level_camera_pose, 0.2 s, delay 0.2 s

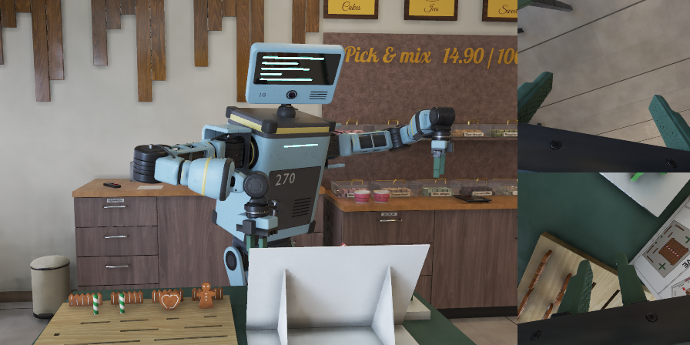R -5 400 1314, 0 100 0, 79 0 -61, 28. L 668 216 1782, -1 100 0, 48 1 88, 110. Base. Camera 1367, 0 12 99, 100 0 0
R499600579500600500579500439028 L667554695499600500548501588110 B500500500

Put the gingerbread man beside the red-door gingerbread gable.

R486601578500600500558500418028
